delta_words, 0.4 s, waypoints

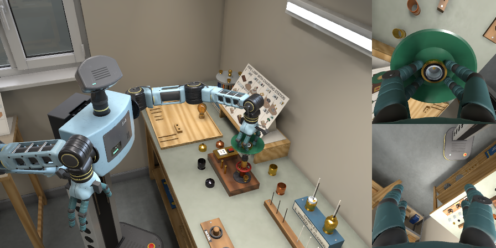R -279 752 599, 0 100 0, 37 0 93, 112, tips 19 -66 131, 19 66 131, -19 66 131, -19 -66 131. L 282 924 1097, 0 100 0, -72 0 -70, 39, tips 19 28 130, 19 -28 131, -19 -28 131, -19 28 131. Base. Camera 1175, 0 59 80, 100 0 0

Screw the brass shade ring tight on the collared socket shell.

R right 0 tipaway 0 L right 0 ccw 60 open 1t500501500i500500500m500499500r500501500 B500500500
